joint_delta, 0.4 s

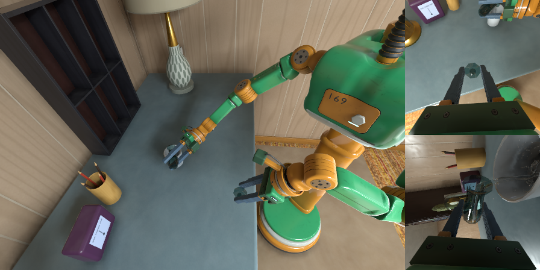R joints 35 43 -55 42 29 25 -45, 563 -332 895, 97 14 -20, -23 16 -96, 41. L joints 56 11 -45 89 -128 83 -5, 459 -45 988, 33 -51 -80, -85 -52 -2, 38. Torso joints 831. Camera 647 114 1490, -33 -60 -73, -81 57 -10

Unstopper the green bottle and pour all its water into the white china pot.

R502509494503517510560490 L500500500501500500500462
